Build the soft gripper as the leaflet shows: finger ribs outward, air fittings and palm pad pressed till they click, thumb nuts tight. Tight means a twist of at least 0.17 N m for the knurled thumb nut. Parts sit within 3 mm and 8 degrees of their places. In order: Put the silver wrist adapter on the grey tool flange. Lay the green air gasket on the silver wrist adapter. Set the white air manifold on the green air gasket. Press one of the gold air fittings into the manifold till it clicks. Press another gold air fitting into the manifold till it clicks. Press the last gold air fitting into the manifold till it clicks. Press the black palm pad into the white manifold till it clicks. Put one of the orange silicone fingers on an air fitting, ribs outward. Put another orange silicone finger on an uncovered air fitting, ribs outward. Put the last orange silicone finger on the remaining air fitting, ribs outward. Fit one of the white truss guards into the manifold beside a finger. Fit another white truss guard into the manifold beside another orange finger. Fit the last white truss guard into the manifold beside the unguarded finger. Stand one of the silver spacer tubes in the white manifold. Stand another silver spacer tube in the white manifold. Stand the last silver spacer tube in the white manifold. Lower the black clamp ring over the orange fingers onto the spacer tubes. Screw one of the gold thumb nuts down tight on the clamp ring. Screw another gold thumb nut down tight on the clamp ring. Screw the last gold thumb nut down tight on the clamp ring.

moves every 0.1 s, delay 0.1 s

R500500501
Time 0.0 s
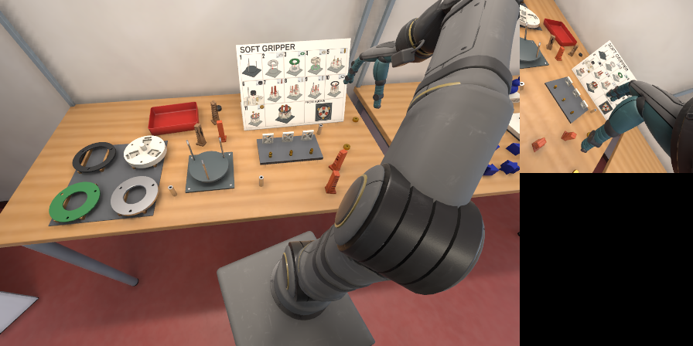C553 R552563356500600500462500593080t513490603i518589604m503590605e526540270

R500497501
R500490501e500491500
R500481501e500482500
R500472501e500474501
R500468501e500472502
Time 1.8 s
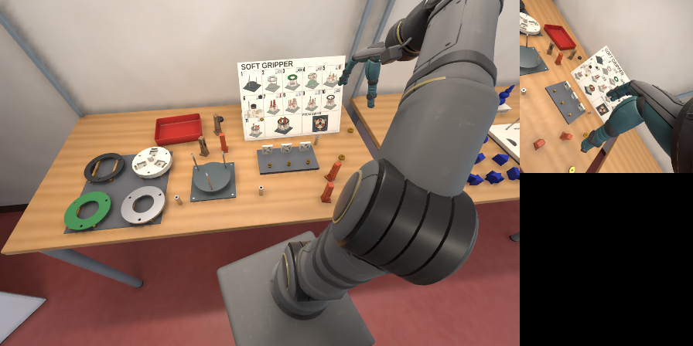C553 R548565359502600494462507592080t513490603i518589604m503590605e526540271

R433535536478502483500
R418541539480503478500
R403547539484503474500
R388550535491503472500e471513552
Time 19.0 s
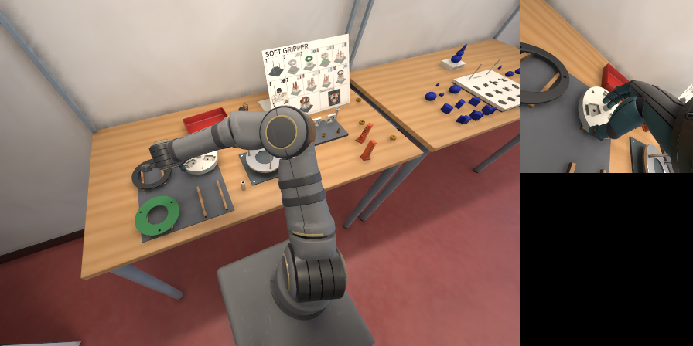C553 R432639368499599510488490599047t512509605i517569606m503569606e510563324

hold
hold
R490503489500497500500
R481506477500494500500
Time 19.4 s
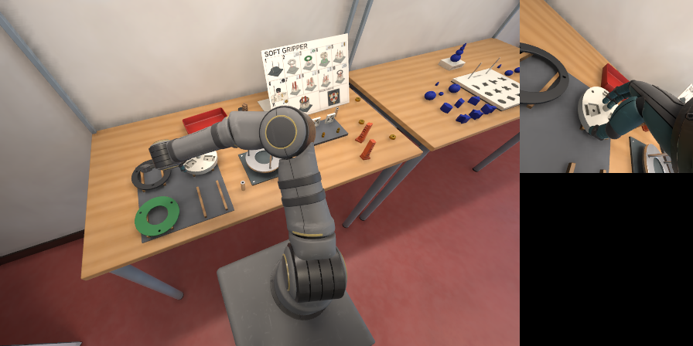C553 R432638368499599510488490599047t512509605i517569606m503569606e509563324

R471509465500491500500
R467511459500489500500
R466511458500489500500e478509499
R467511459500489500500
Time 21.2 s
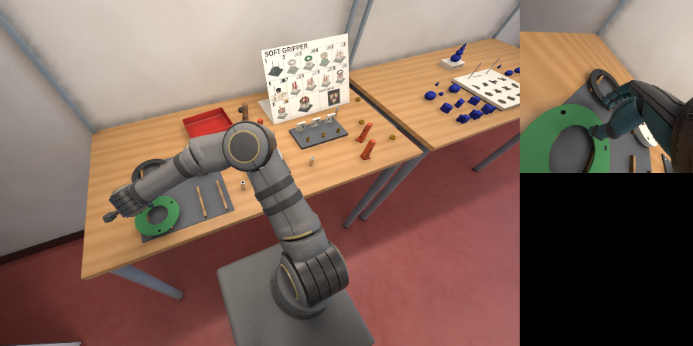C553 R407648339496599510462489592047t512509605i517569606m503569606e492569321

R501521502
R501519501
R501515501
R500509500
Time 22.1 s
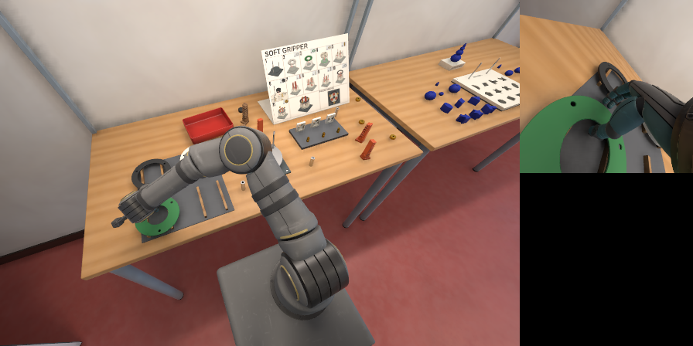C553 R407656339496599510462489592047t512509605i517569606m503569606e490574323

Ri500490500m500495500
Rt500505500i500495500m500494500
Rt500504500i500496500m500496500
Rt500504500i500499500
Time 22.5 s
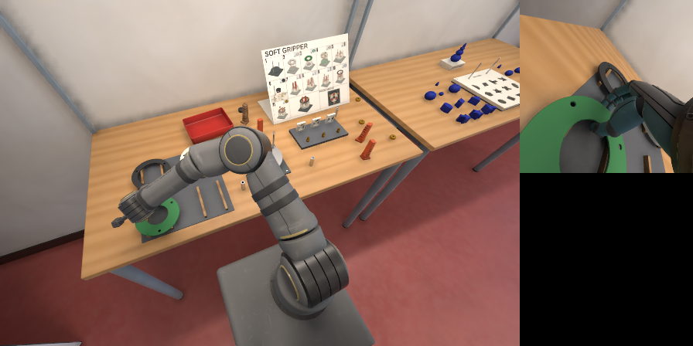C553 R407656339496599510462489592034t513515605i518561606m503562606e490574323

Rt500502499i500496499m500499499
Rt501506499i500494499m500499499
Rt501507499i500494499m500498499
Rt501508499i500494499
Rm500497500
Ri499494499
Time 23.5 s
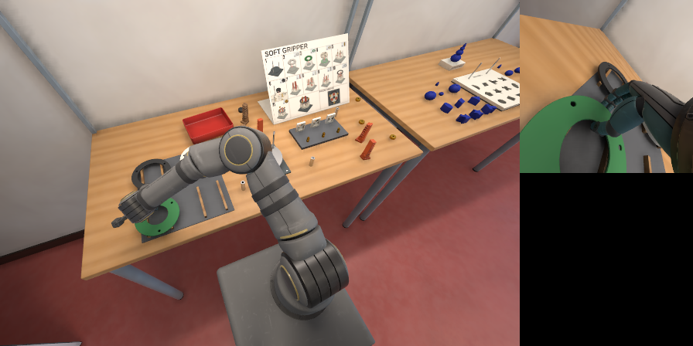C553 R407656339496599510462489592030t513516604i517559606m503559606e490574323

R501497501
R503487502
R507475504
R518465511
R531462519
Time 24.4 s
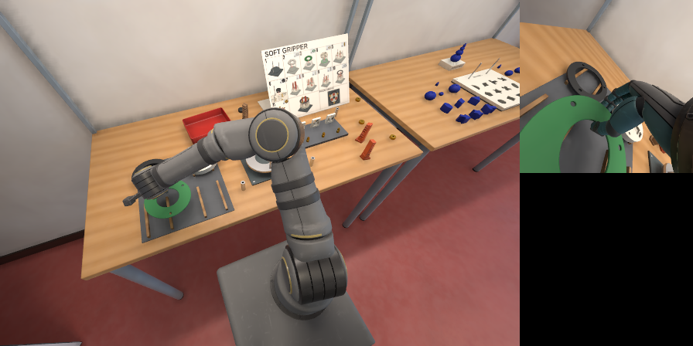C553 R421640349495599510462489592030t513516605i517559606m503559606e504563322

R557469537e552475481
R558472538e549480479
R559474539e547484478
R560477539e544489479
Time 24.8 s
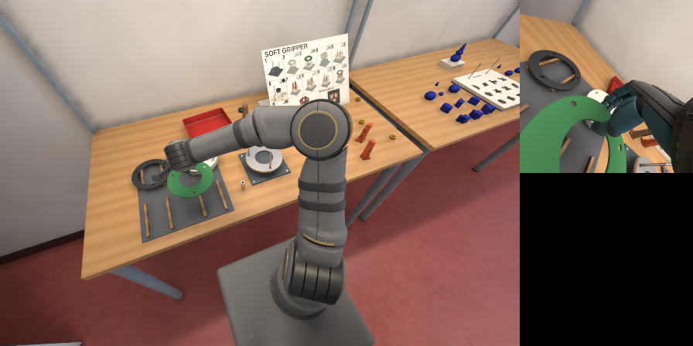C553 R439630360496599510462489592030t513516605i517559606m503559606e522554317

R561479540e543494481
R562482540e541500485
R562485541e541505489
R562488541e540510493
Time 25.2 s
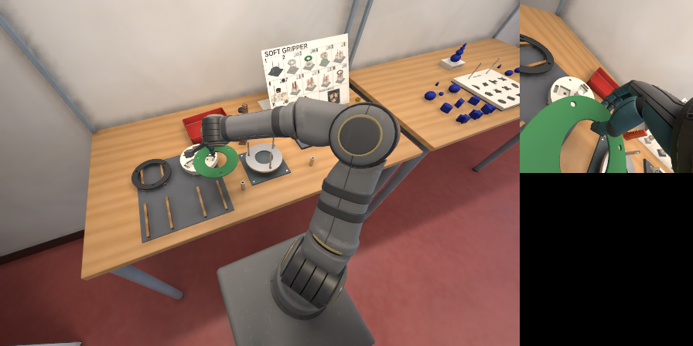C553 R459624373496599510462490592030t513516605i517559606m503559606e536552310

R562491541e538514496
R562494541e536517498
R561498540e534520501
R558502538e530522503
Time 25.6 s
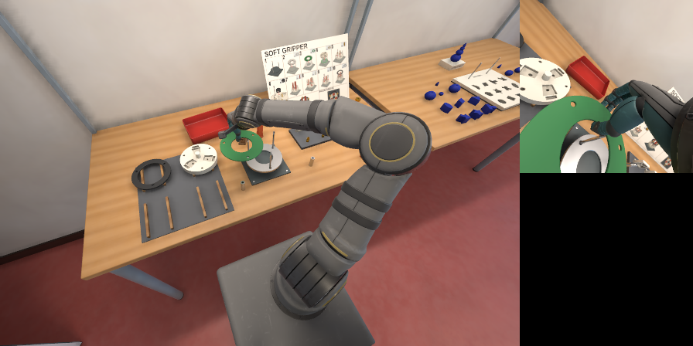C553 R478621386496599509462490592030t513516605i517559606m503559606e548556308

R548510531e523520505
R536515523e516517505
R521514513500501499500e509511504
Re504506502
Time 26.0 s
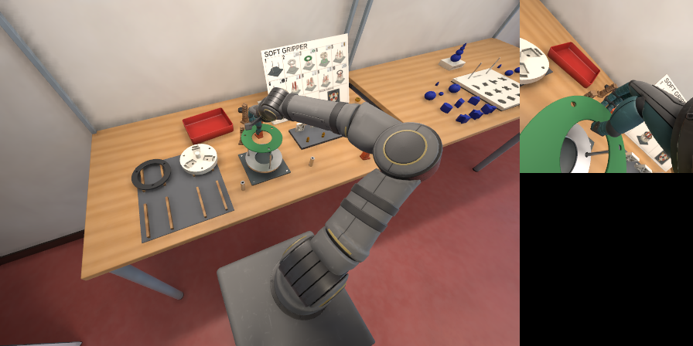C553 R493624396496599509462490592030t513516605i517559606m503559606e557562310

R503503502
hold
hold
hold
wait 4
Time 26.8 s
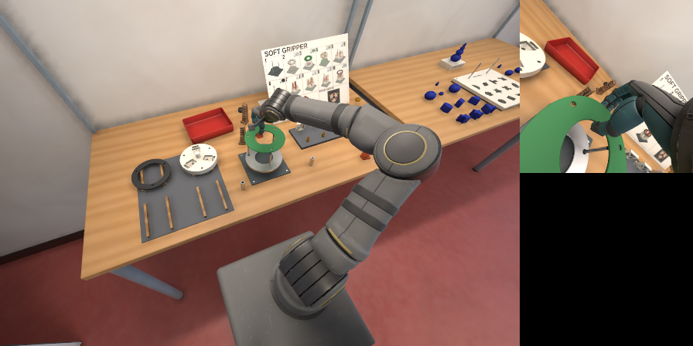C553 R495625397497599510463490592030t513516605i517559606m503559606e558564310

hold
R499503500501500500500
R498505500501499500500t499508499i500494499
R498507500
R499507501501499500500
R500508501
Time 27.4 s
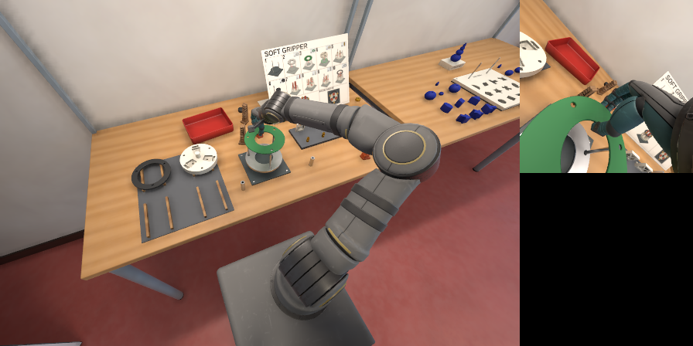C553 R494627397496599511462489592030t511516605i518559606m503559606e557563311

R500507500
R500505500
hold
Rt501506499m500498499
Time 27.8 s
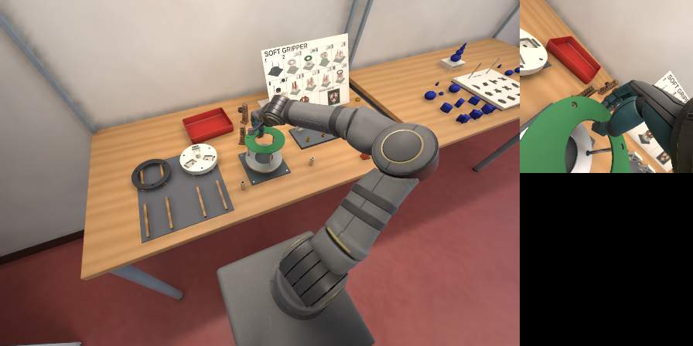C553 R494629397496599511462488592029t511517605i518558606m503559606e557564311

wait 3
Rt501507499
hold
hold
R500500500501500501500
R499500500501501502500
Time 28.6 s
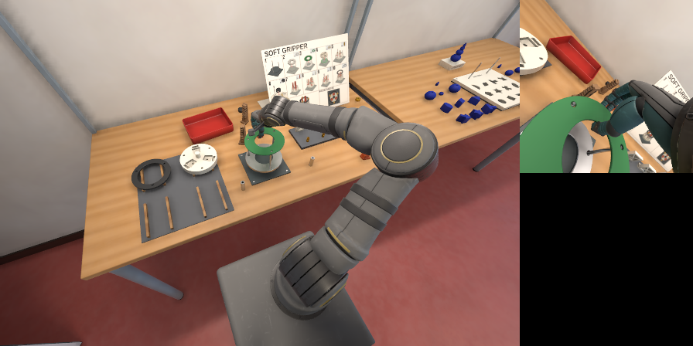C553 R494629397496599511462488592029t512517605i518558606m503559605e557564311

hold
R499500500501500501500
hold
R501500501
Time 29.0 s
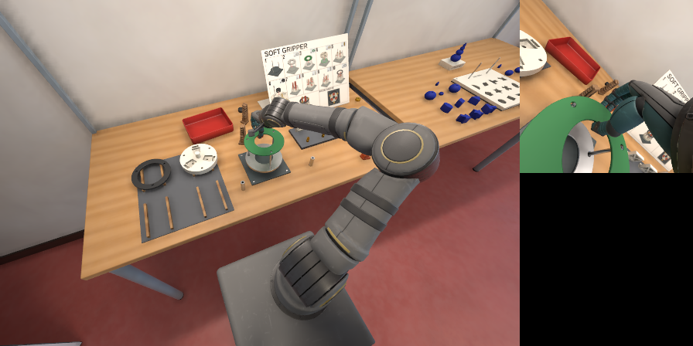C553 R494629397495599512462487592029t512517605i518558606m503559605e557563310

hold
hold
hold
hold
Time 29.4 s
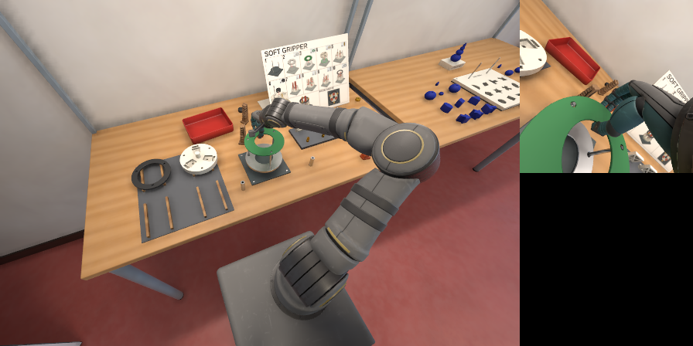C553 R494629397495599513462486592029t512517605i518558606m503559605e557563310

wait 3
R500501500501500501500
R500502500501500503500
R501504500
R501505500
R500505500
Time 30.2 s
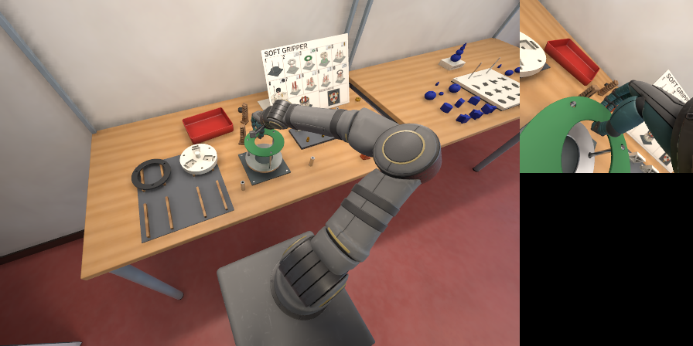C553 R494630397492599514463484591029t512517605i518558606m503559605e558563310

R500505500
R499504500
R500504500
Rt502508499m500499500
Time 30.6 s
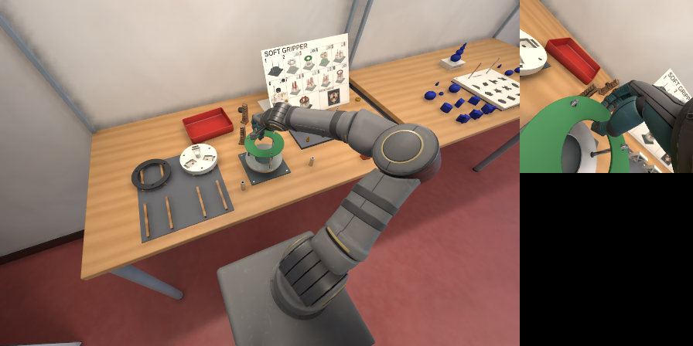C553 R494632397492599514463484591029t512517605i518558606m503559605e558564310

hold
R500500500
hold
hold
hold
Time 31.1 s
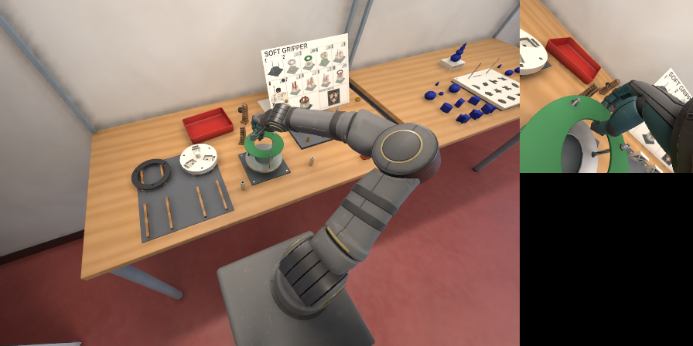C553 R494632397492599514463484591029t513517605i518558606m503559605e558564311

hold
R500507500
R500515500
R500522500500500499500t500507498
R500524500
R500524500501500499500
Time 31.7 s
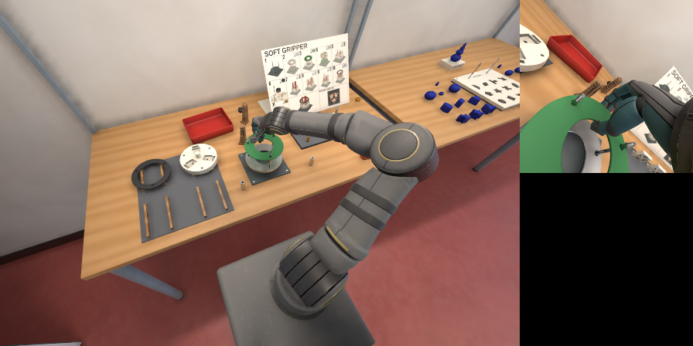C553 R494636397492599514463484591029t513517605i518558606m503559605e557564312

R500524500e503512510
R500523500
R500522500
R500518500500499499500
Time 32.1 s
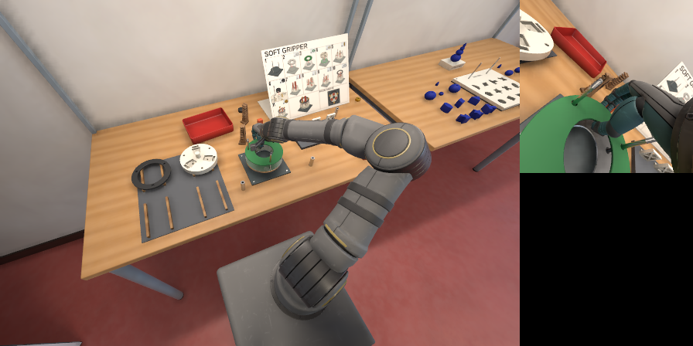C553 R494644397493599515462484591029t513518604i518558606m503560605e557567315

R500514500
hold
R500505501500500500500
hold
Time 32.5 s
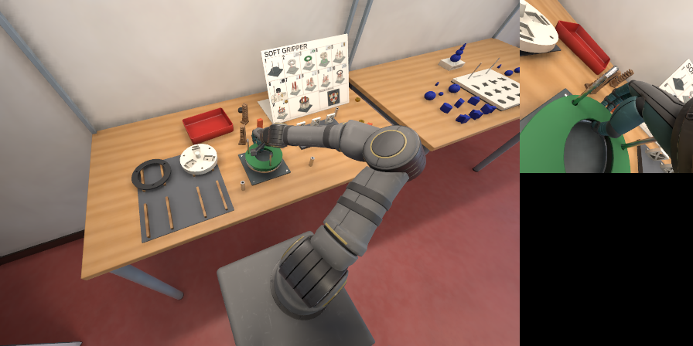C553 R494648397494599515462484591028t512518603i518558606m503560605e558570317

hold
hold
R500502501t500504500i500495499
R500500501t500501500i500498500m500499500
Rt500499500i500501500m500501500
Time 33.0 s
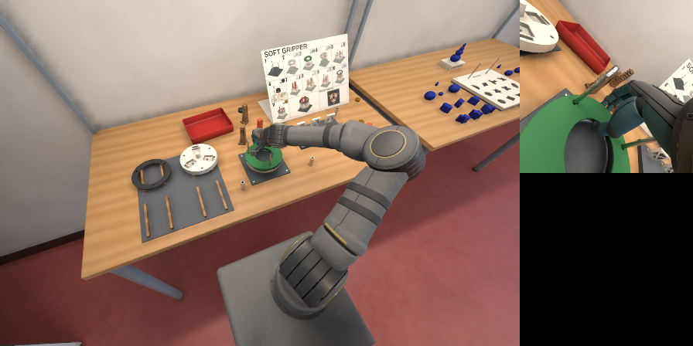C553 R494648397493599515462484591029t512518603i518559606m503560605e558570317

R500498501t500499500i500501500m500502500
R500489501t500499500i500502500m500503500
R498479499500501500500t500498500i500503500m500503500
R489472491499504500500t500494501i500507500m500507500
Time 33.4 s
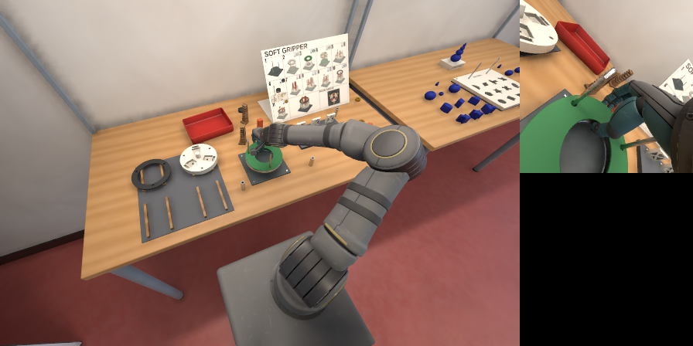C553 R494647396493599514462484591033t512515603i518560606m503562606e558570316

R478473479498507499500t501492501i500509500m500507500
R466480468497512499500t501492501i500506500
R457489462496514498500t501497500i500503499
R450495465495516499500t500502500
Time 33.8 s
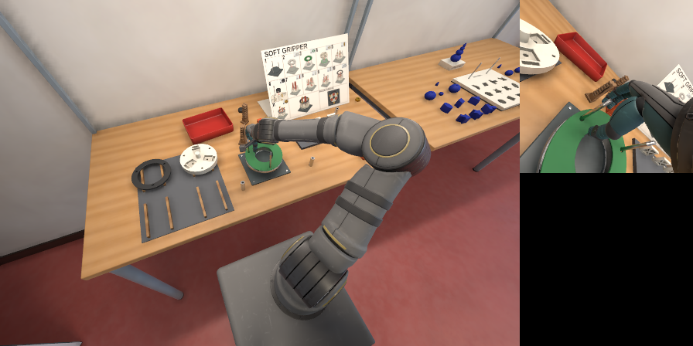C553 R487639390495599513470486594049t513507605i518569606m503569606e554563313

R446498472495516499500t500503500e461497520
R444499483495516499500e458505527
R445500492495515499500
R447500498496513499500
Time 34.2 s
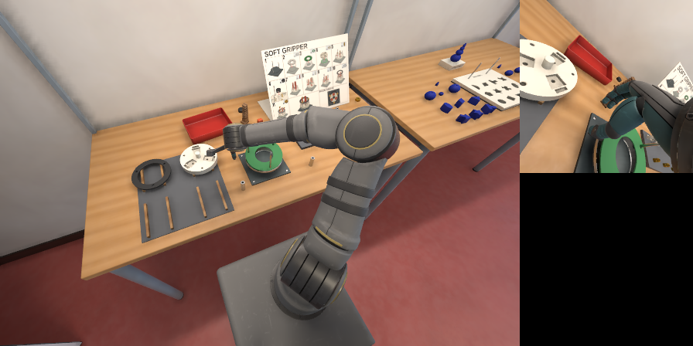C553 R470638381498600508487492599047t513510605i518569605m503569606e542560318

R450500502496512500500
R452500505497511500500
R455500507497510500500
R457500509497510500500e458522516
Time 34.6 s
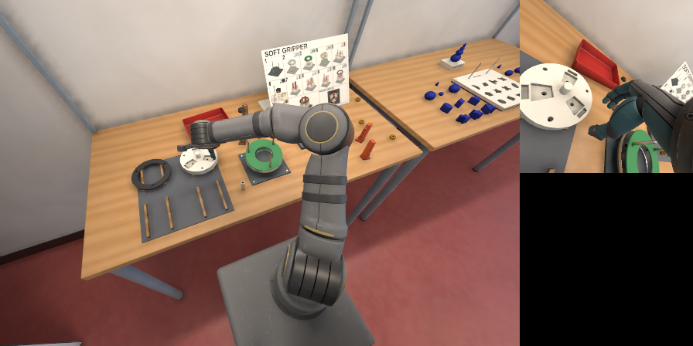C553 R454638382500600504501496600046t513510605i518569605m503569606e528564326

R460500509497509500500e459523513
R463500510498508500500e461523510
R468500509498507500500
R478500507
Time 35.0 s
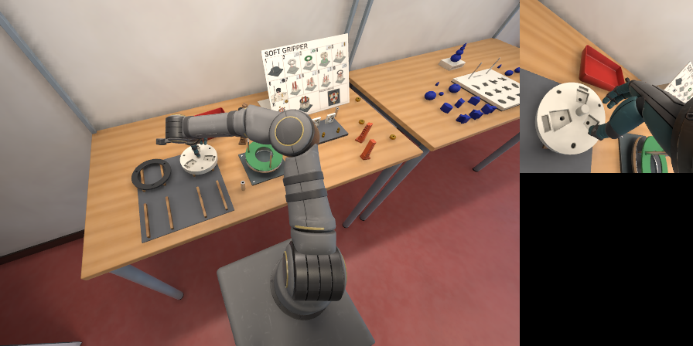C553 R441638385500600500511500599046t513510605i518569605m503569606e514571331

hold
hold
hold
R500499500
hold
